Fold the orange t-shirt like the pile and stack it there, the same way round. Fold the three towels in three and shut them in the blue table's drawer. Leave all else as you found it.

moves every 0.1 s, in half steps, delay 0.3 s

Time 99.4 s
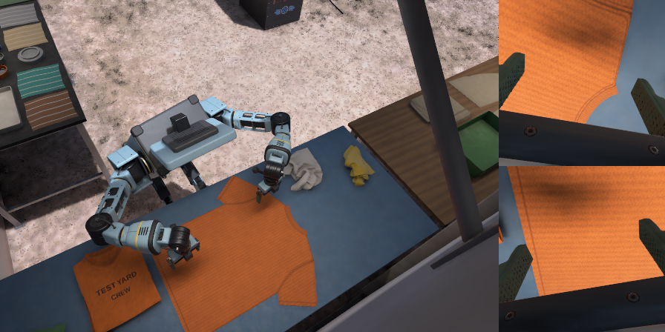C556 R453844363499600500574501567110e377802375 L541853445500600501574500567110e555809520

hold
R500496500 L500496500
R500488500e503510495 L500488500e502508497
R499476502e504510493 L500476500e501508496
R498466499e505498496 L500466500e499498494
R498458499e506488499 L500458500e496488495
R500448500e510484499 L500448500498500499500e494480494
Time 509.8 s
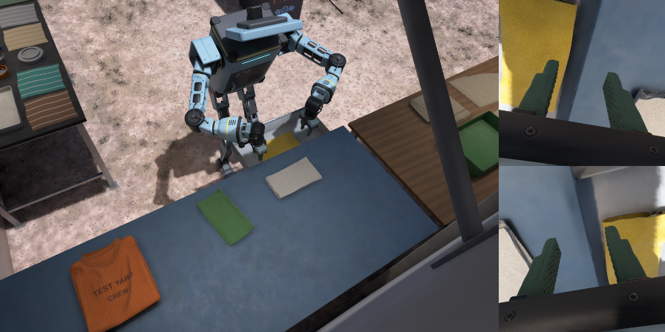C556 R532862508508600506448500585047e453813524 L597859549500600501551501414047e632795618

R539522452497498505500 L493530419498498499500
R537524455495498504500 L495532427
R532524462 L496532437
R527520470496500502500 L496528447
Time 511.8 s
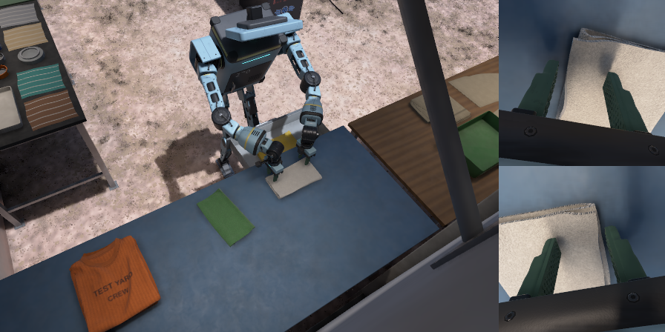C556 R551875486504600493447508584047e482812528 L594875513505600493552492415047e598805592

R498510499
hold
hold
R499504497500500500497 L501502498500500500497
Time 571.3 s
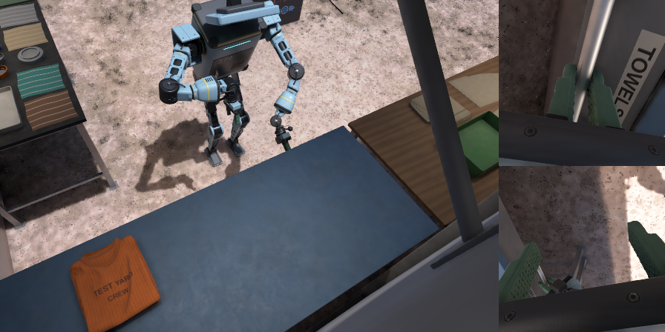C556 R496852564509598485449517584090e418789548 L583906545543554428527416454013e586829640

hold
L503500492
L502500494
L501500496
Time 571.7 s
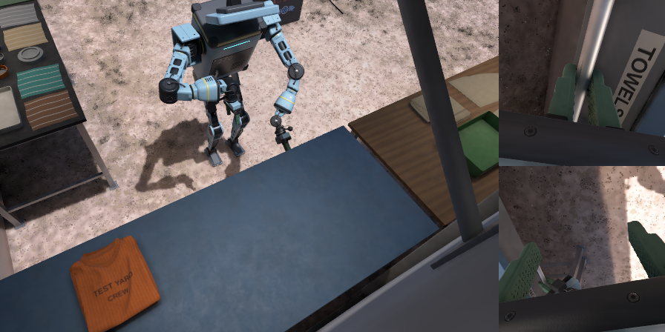C556 R496852564509598485449518584090e418789548 L583906545543554428527416454013e586829640

hold
hold
L501500496498500499526
hold
hold
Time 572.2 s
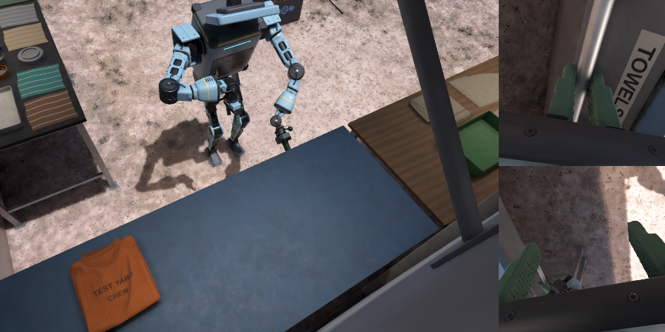C556 R496852564509598485449517584090e418789548 L583906545543554428527416454013e586829640

hold
hold
hold
hold
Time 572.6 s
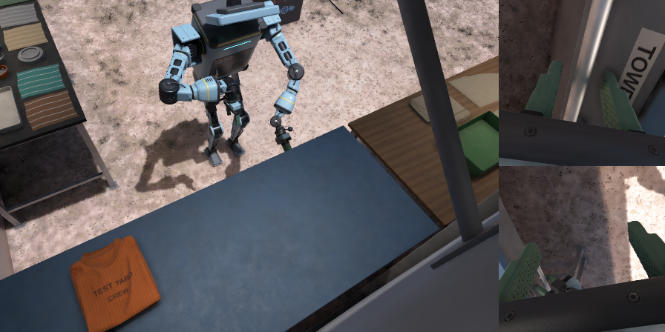C556 R496852564509598485449517584090e418789548 L583906545544553427527415454039e586829639

hold
L496494509
L491486518
L484478528
L480474535
L482478531e521486509
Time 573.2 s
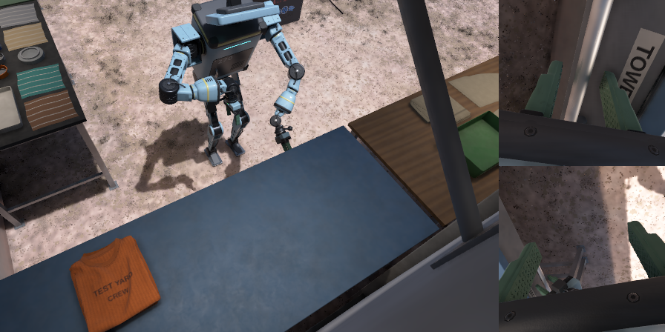C556 R496852564509598485449517584090e418789548 L582905547544553427527415454039e588828641

L487484520
L493492510
hold
hold
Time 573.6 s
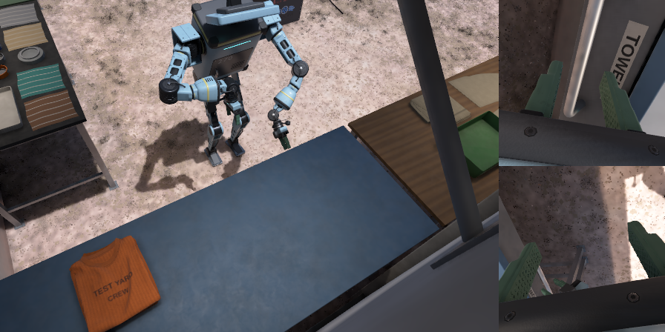C556 R496852564509598485449517584090e418789548 L579900553544553427527415454039e592826643

L497490515503500502540
L494478534508500505540
L495462554515500510540
L495452569518500512533e552450530
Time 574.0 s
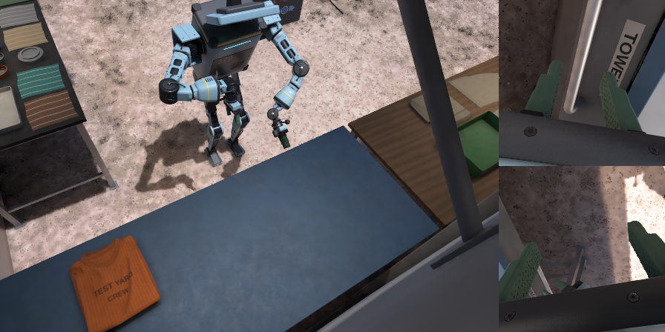C556 R496852564509598485449517584090e418789548 L578900554544553428527415454039e593825643

L496446572521500512500
L496446572523500513500
L500442569524500514500
L501440568524500514500
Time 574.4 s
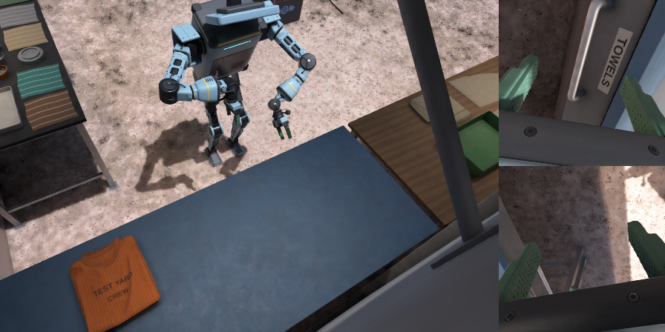C556 R496852564509598485449517584090e418789548 L577891566539564434533423445090e602818649

L503440564526498515500e535436535
L504442563528498516500
L505440558528500516500
L506438557528500516500
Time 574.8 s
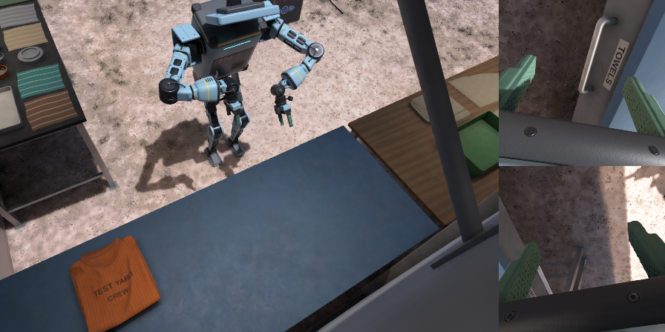C556 R496852564509598485449517584090e418789548 L576878581532578447540438433090e611806657

L509436556528500516500
L509436552528500516500
L507448540523500513500
L506462528515500510500
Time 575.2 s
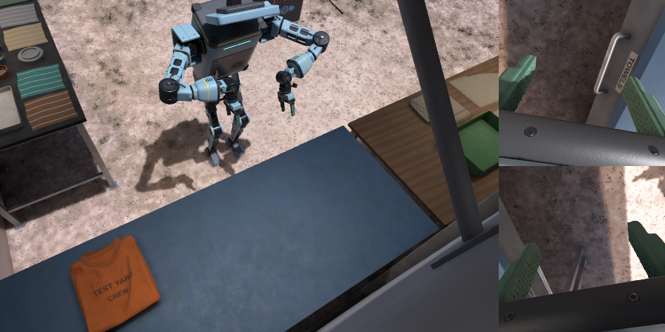C556 R496852564509598485449517584090e418789548 L578865594522591464547458422090e617793666

L503480514508500505500e502480508
hold
hold
hold
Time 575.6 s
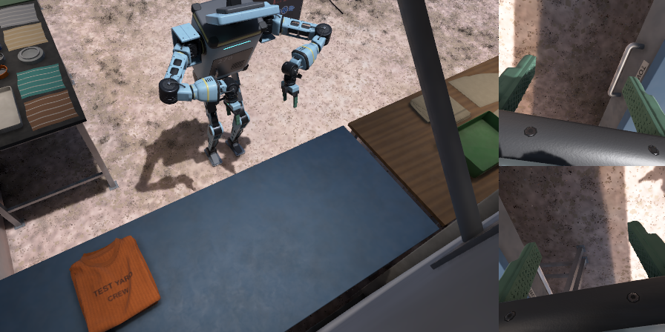C556 R496852564509598485449517584090e418789548 L579854602513596477550473418090e620786673

hold
hold
hold
hold
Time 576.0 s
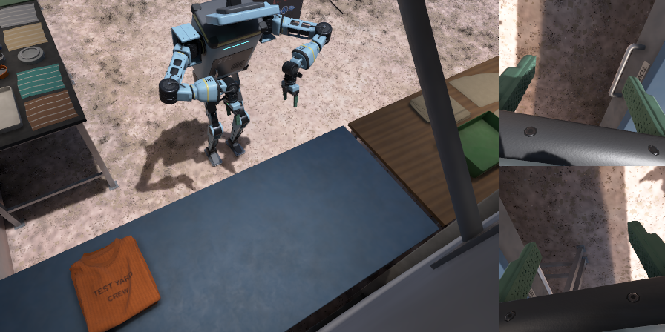C556 R496852564509598485449517584090e418789548 L579854602513597477550474417090e620784673

hold
hold
hold
hold
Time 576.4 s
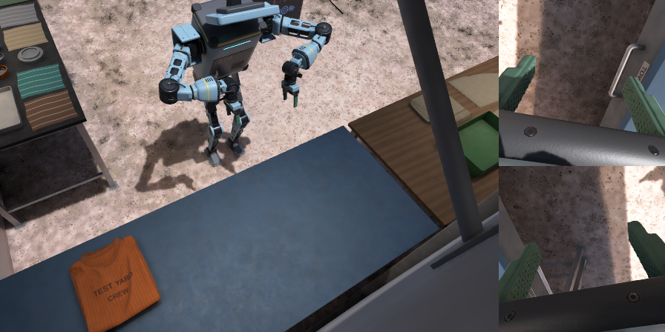C556 R496852564509598485449517584090e418789548 L579854602513597478550474417090e619784673

done
